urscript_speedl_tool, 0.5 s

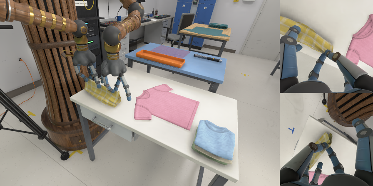R -291 440 765, 0 100 0, 68 0 73, 0, tips 0 -8 179, 115 0 177, 0 10 179, -116 0 177. L -113 439 662, 0 100 0, 68 0 73, 0, tips 0 5 181, 115 0 177, 0 -12 180, -115 0 177. Base. Camera 1231, 4 57 82, 100 -6 0

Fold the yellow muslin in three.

speedl(in_tool([-0.007, -0.035, -0.062, 0.00, 0.00, 0.00]), a=5) # right
rq_move(255) # right
set_thumb([0.000, 0.000, 0.000]) # right
set_index([0.000, 0.000, 0.000]) # right
set_middle([0.000, 0.000, 0.000]) # right
set_ring([0.000, 0.000, 0.000]) # right
speedl(in_tool([-0.009, -0.029, -0.060, 0.00, 0.00, 0.00]), a=5) # left
rq_move(255) # left
set_thumb([0.000, 0.000, 0.000]) # left
set_index([0.000, 0.000, 0.000]) # left
set_middle([0.000, 0.000, 0.000]) # left
set_ring([0.000, 0.000, 0.000]) # left
set_base([0.000, 0.000, 0.000])
